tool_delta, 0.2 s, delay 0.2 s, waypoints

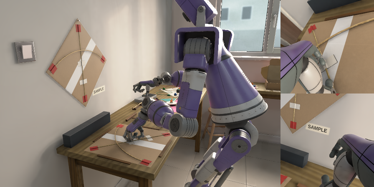R -21 395 1392, -50 82 -26, -84 -40 36, 29, tips 15 16 107, 16 78 107, 6 44 74, -10 40 66. L -42 559 1055, 8 100 4, 94 -9 34, 23, tips 17 -21 107, 17 -73 106, 7 -44 74, -10 -41 66. Base. Camera 561, -1 27 96, 100 2 0

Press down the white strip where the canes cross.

R500501500500500500501t501499500i500501500m500501500r501499500 L488502495498499500501t500500500i499498505m500500500r500500500 B500500500
